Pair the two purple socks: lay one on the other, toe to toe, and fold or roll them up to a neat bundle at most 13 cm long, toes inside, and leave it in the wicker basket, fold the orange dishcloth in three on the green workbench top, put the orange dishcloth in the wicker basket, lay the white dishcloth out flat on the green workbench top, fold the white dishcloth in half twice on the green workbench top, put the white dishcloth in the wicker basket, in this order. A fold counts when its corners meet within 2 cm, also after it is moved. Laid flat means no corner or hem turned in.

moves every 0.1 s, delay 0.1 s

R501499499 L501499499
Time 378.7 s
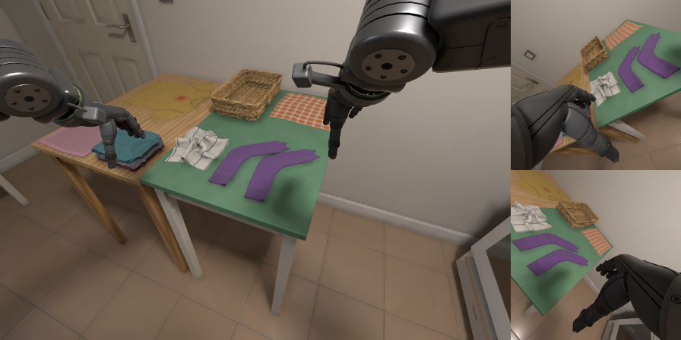C543 R533553328500600500518500598080t513490603i518589604m503590605r489590602l476588586e585491255 L435569338500600500483500402081t513510603i518411604m503411605r489410602l476412586e379529260 E510543

R501497499 L501497499
R501492499e500492501 L501491499e500491501
R501483498e500483501 L501483498e500483500
R501474498e500475500 L501474498e500474500
R501468498e500473500 L501467498e501470500
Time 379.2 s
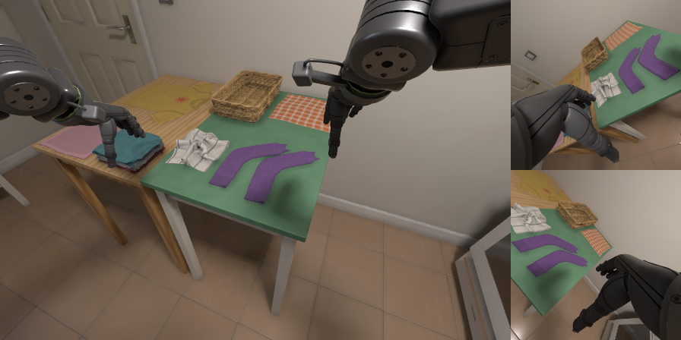C543 R533553327500600500518500598080t513490603i518589604m503590605r489590602l476588586e585492255 L435568338500600500483500402081t513510603i518411604m503411605r489410602l476412586e379530260 E510543

R501467498e500473500 L500466498e501469500
R501468499e500473500 L500468499e501470500
R501472499e500474501 L501472499e501472500
R500474499e500474501 L501474499e500473501
R500475499e500474501 L501474499e500473501
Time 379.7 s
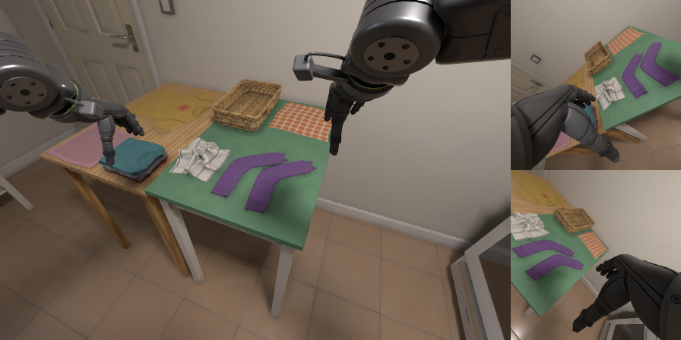C543 R533551327500600500518500598080t513490603i518589604m503590605r489590602l476588586e585492255 L435567338500600500483500402081t513510603i518411604m503411605r489410602l476412586e380530259 E510543

R501474499e500474501 L501473499e500473500
R501475499e500474501 L501475498e500474500
R501480498e499476502 L501480498e500477501
Re499484502 Le500485501
hold
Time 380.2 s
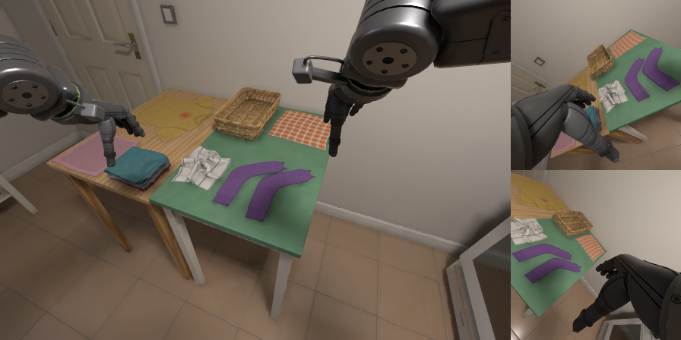C543 R533552327500600500518500598080t513490603i518589604m503590605r489590602l476588586e585492255 L435568338500600500483500402081t513510603i518411604m503411605r489410602l476412586e380530260 E510543

R501499499
hold
hold
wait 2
L498500499
L493503499499501500500
